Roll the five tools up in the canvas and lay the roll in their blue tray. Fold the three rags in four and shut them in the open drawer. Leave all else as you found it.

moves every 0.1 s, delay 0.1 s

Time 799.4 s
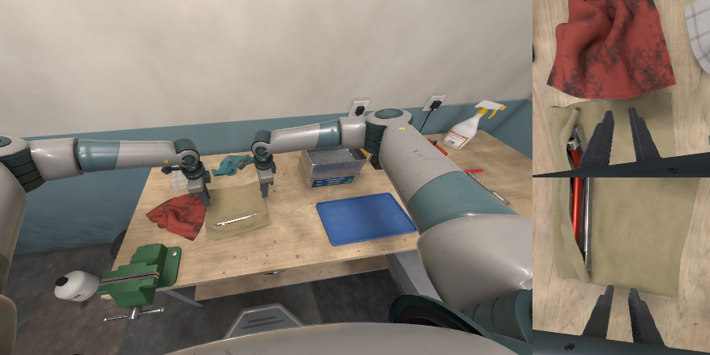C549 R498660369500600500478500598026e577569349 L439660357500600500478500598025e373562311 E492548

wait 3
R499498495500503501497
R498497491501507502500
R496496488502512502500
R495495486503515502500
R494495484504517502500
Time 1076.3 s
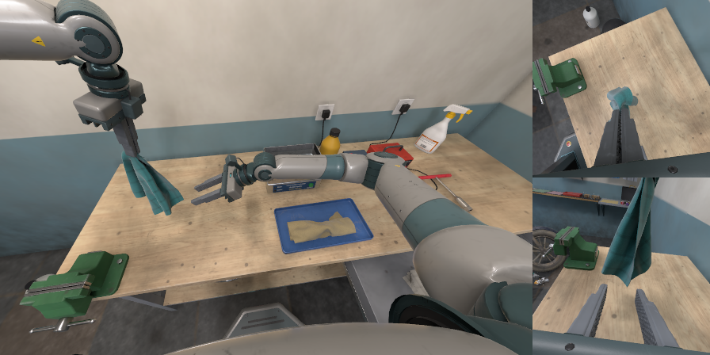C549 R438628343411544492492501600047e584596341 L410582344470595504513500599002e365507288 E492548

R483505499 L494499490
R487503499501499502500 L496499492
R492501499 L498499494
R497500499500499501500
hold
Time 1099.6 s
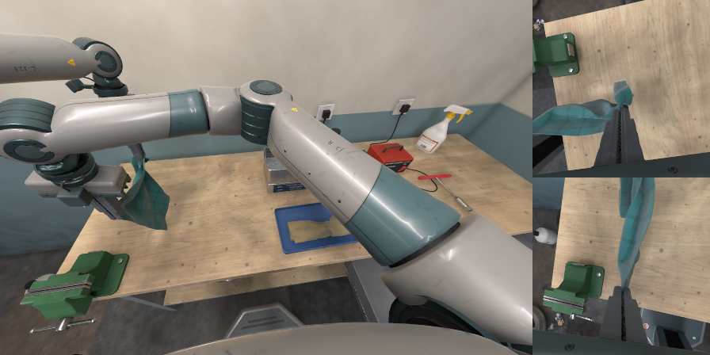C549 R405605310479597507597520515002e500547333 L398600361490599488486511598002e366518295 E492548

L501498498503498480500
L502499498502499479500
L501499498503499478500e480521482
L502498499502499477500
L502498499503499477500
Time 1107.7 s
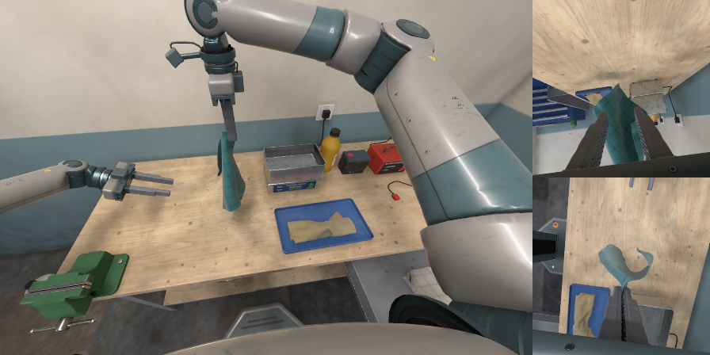C549 R476580358500600500486500599002e560528348 L414631354591541512486500599043e342568268 E492548

hold
hold
hold
hold
hold
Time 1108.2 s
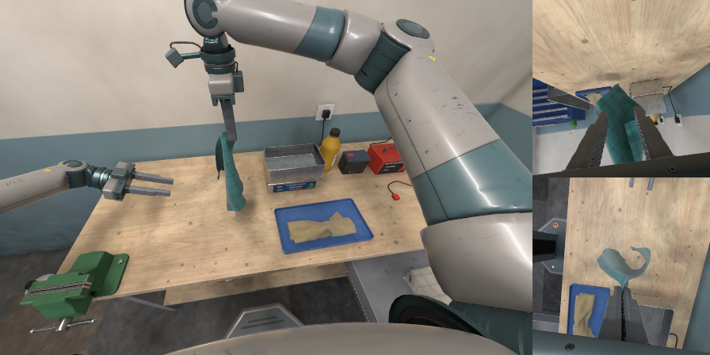C549 R476579358500600500486500599002e559528348 L414631354591541512487500599043e342568268 E492548

hold
hold
hold
hold
hold
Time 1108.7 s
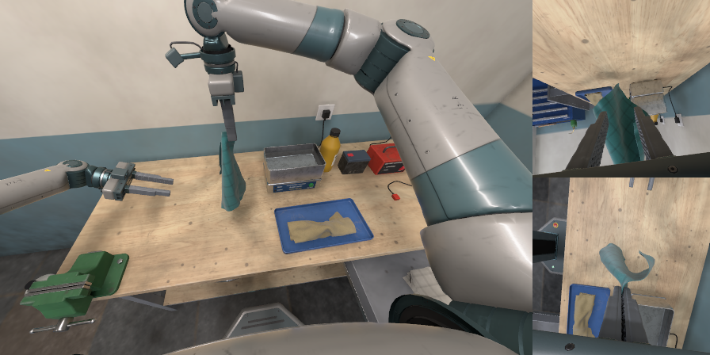C549 R476579358500600500486500599002e560528348 L414631354591541512487500599043e342568268 E492548

hold
hold
hold
hold
hold
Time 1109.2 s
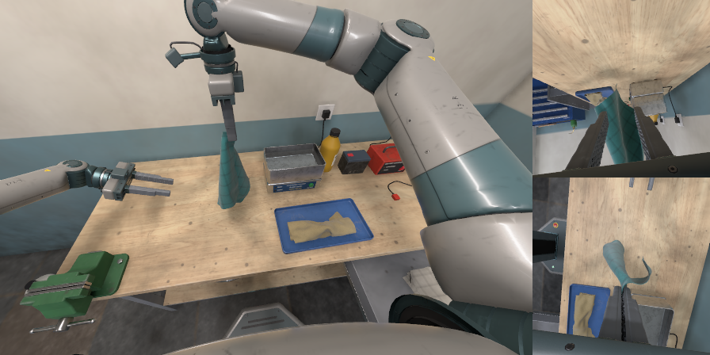C549 R476580358500600500486500599002e560528348 L414631354591541512487500599043e342568268 E492548

hold
hold
hold
hold
hold
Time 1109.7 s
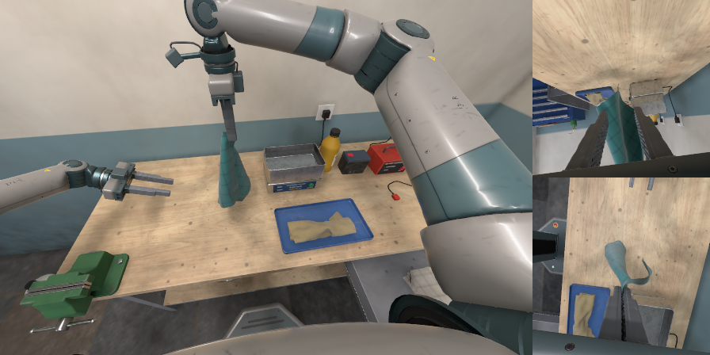C549 R476580358500600500486500599002e560528348 L414631354591541512487500599043e342568268 E492548

hold
hold
hold
hold
hold
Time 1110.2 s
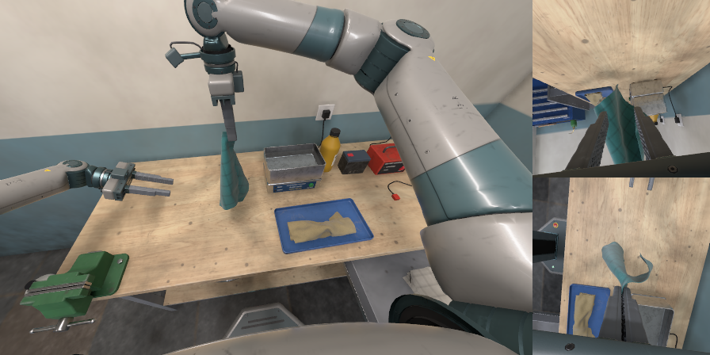C549 R476580358500600500486500599002e560528348 L414631354591541512487500599043e342568268 E492548

hold
hold
hold
hold
hold
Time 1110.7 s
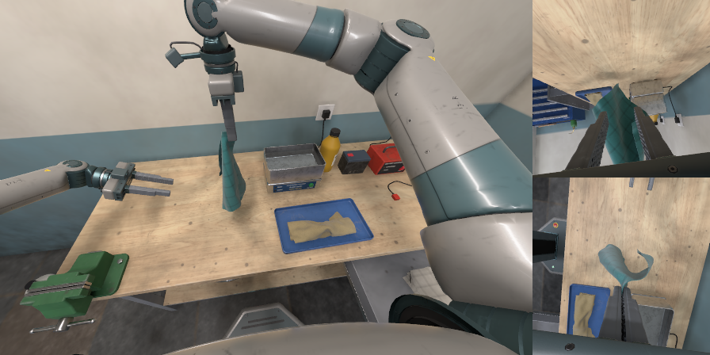C549 R476580358500600500486500599002e560528348 L414631354591541512487500599043e342568268 E492548

hold
hold
hold
hold
hold
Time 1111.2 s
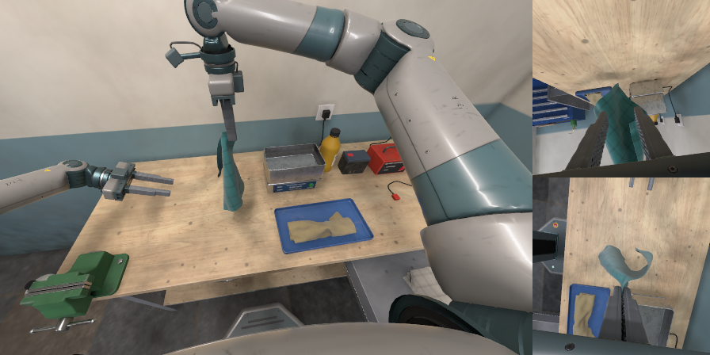C549 R476580358500600500486500599002e560528348 L414631354591541512487500599043e342568268 E492548

hold
hold
hold
hold
hold
hold
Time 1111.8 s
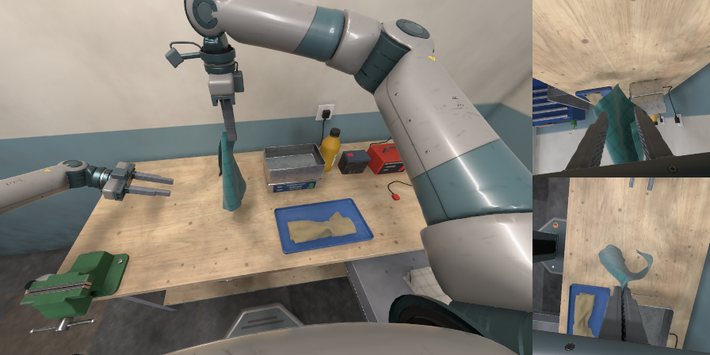C549 R476580358500600500486500599002e560528348 L414631354591541512487500599043e342568268 E492548

hold
hold
hold
hold
hold
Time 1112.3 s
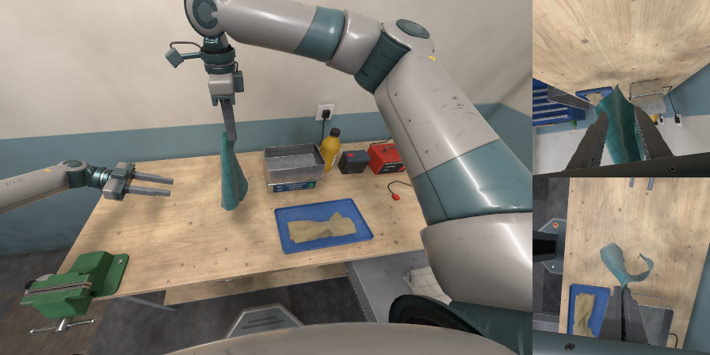C549 R476580358500600500486500599002e560528348 L414631354591541512487500599043e342568268 E492548

hold
hold
hold
hold
hold
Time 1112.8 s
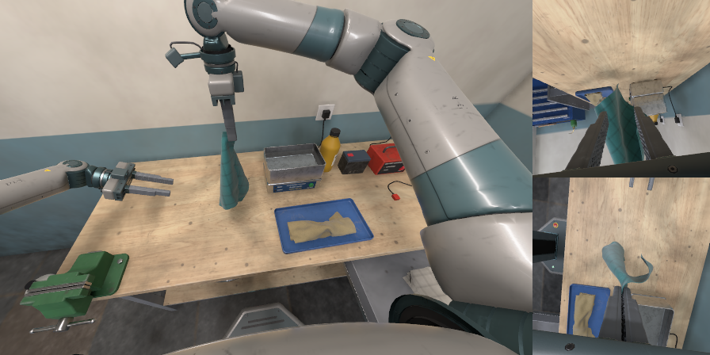C549 R476580358500600500486500599002e560528348 L414631354591541512487500599043e342568268 E492548

hold
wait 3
L507497498500496500500
L514495496500492500500
L521493493500488500500
L524492491501485500500
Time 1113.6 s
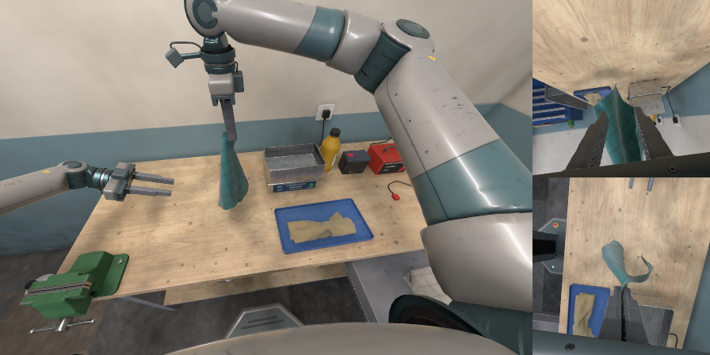C549 R476580358500600500486500599002e560528348 L415631354590541515483500599043e341568266 E492548

L527491491501483500500
L529491492500482500500
L531490494500482500500
L531490496500482500500
L532490500500482500500
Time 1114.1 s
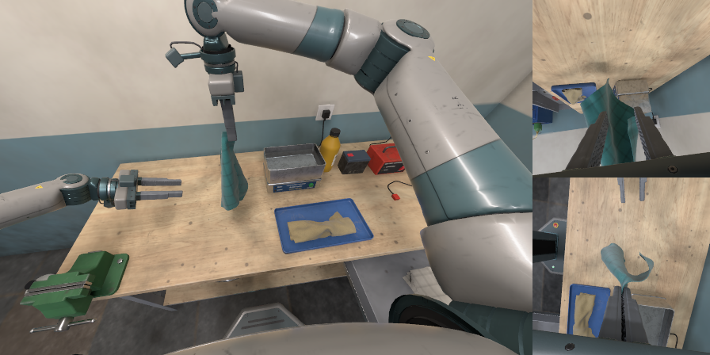C549 R476579358500600500486500599002e560528349 L426628351584541536461500592043e338566256 E492548

L532490503500482500500
L535489507500482500500
L538488510501482500497
L539488513501481500500e515474549
Re498501500 L538489514500481500500e520479554
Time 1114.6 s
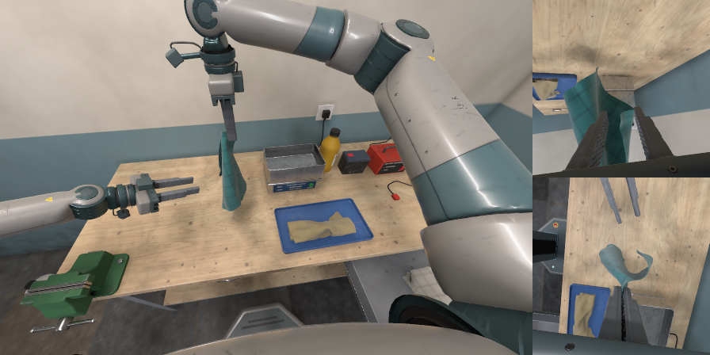C549 R476579358500600500486500599002e559528349 L440624353572541556438500579040e338559260 E492548

L535491514500482500500e525487555
R501499499 L532492512500483500500e527492554
L528493510500486500500e526495548
L523494507500489501500e522498539
L515496504500493501500e516499526
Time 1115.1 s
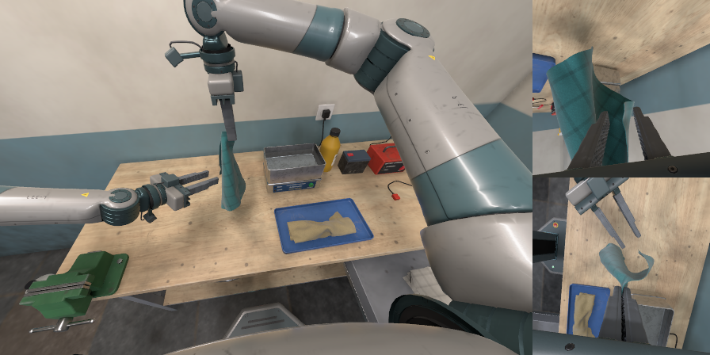C549 R476579358500600500486500599002e559528348 L454620359556540573421500561040e347553281 E492548

hold
hold
hold
hold
hold
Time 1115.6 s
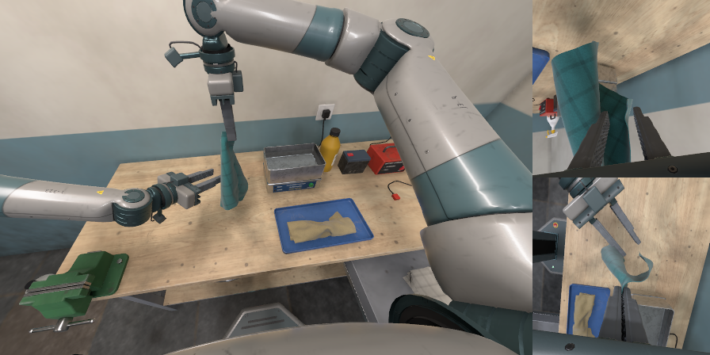C549 R476579358500600500486500599002e559528348 L457619360551541576417500556040e351552287 E492548

hold
hold
L502499500
hold
hold
hold
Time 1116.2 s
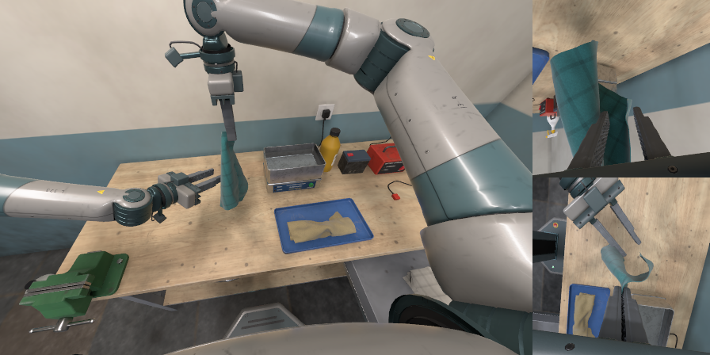C549 R476579358500600500486500599002e559528348 L457619360551541576417500556040e351552288 E492548

hold
hold
hold
hold
hold
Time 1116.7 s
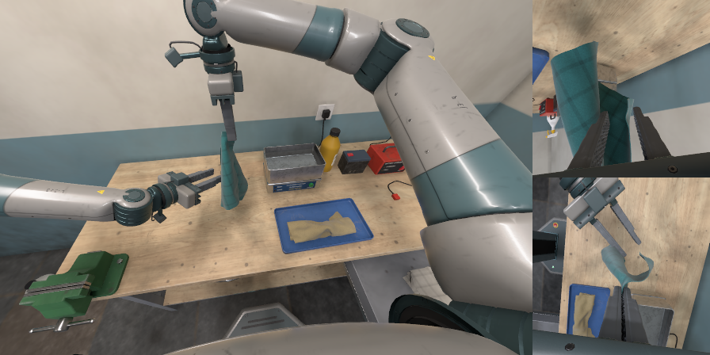C549 R476579358500600500486500599002e559528348 L457619360551541576417500556040e351552288 E492548

hold
hold
hold
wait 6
L501499500
L501501502
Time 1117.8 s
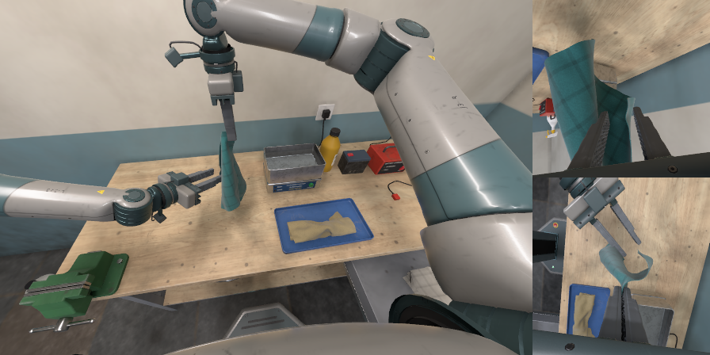C549 R476579358500600500486500599002e559528348 L457619360551541576417500556040e351552288 E492548

L500503504
L500505506
L499506507500500500497
L499507508
L499507509
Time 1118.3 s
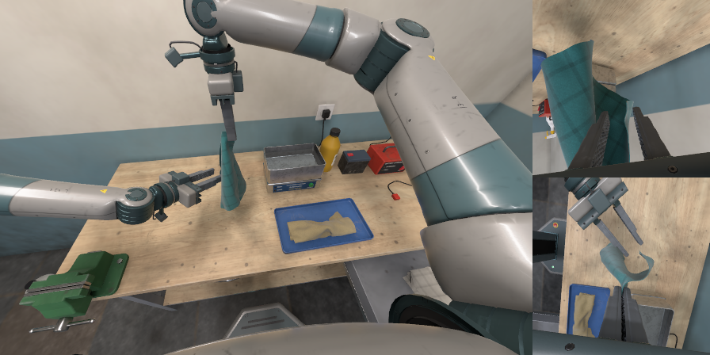C549 R476579358500600500486500599002e559528348 L457621362551541576417500556037e352553288 E492548

L501506509
L503505510
L506505510
L509505511500500500497
L510505511
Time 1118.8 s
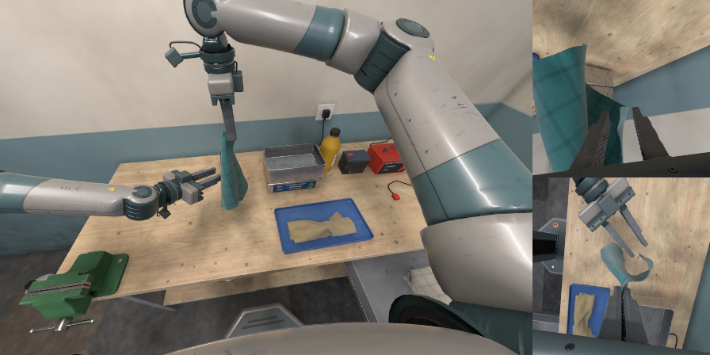C549 R476579358500600500486500599002e559528348 L457624366551541576417500556037e353555290 E492548

L510505510
L509504509
L508503506
L506501504
hold
